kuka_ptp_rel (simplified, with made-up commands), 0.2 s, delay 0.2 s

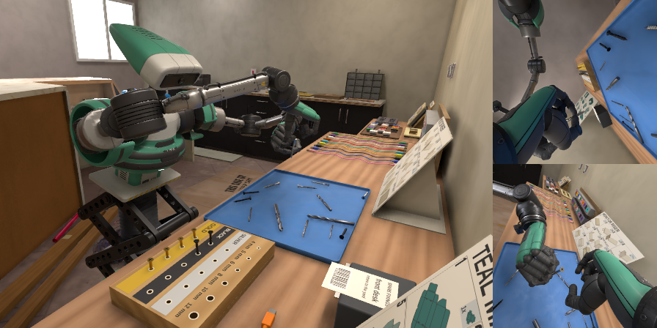R joints 125 20 -88 77 113 -58 0, 578 91 213, -5 16 -99, 51 85 12, 12, tips 17 28 106, 17 67 108, 6 44 74, -10 40 66, -22 39 59. L joints 65 66 -38 114 128 -48 -125, 554 120 165, 77 -54 -34, 57 82 1, 0, tips 18 -37 106, 19 -53 108, 6 -44 65, -10 -42 57, -22 -41 52. Torso joints 136. Base. Camera 862 -737 426, -46 83 -32, 87 49 4

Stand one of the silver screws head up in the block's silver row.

R: PTP_REL {A1 0.01, A2 0.07, A3 0.00, A4 0.17, A5 -0.05, A6 0.04, A7 0.11}
R: GRIP(12.3)
L: GRIP(0.5)
